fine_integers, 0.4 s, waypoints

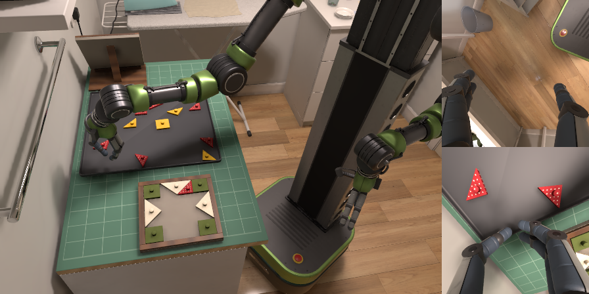R 686 -380 71, 0 1 -100, -61 79 1, 10, tips 0 -14 146, 12 13 147, -12 13 147. L 213 239 21, 37 24 -90, -89 -20 -41, 126, tips 0 75 145, 12 -74 147, -12 -74 147. Base. Camera 895 369 870, -47 -50 -73, -76 64 5
68560,-37976,7117,10161,-29720,-109,1019,0,-1436,14568,1151,1288,14657,-1152,1297,14696,21270,23925,2077,-21438,16518,-2027,12610,0,7518,14543,1152,-7406,14654,-1151,-7406,14654,0,0,0

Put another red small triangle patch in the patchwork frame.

67529,-47687,4532,7560,-30450,-5,1038,0,-1446,14585,1151,1264,14680,-1152,1259,14693,21276,23913,2076,-21438,16520,-2006,12610,0,7519,14542,1152,-7410,14652,-1152,-7410,14652,19,-3,0
